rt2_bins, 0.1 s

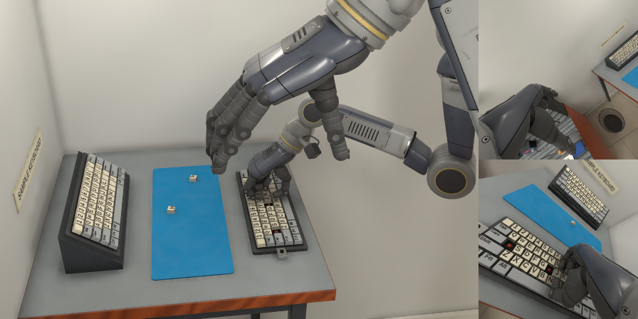R 425 -286 16, -7 -1 -100, 99 9 -7, 10, tips 18 28 106, 18 64 107, 6 43 74, -10 42 64, -22 40 59. L 453 275 475, 0 0 -100, -100 0 0, 96, tips 15 12 123, 21 -106 124, 4 -106 125, -12 -107 122, -28 -104 102. Base. Camera 498 743 750, -1 -85 -52, -100 1 0

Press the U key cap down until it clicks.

0 128 128 127 128 128 128 226 128 128 128 128 128 128 128 128 128 128 127 128 128 128 128 128 128 128 128 128 128 0 128 128 128 128 128 128 128 128 128 128 128 128 128 128 128 128 128 128
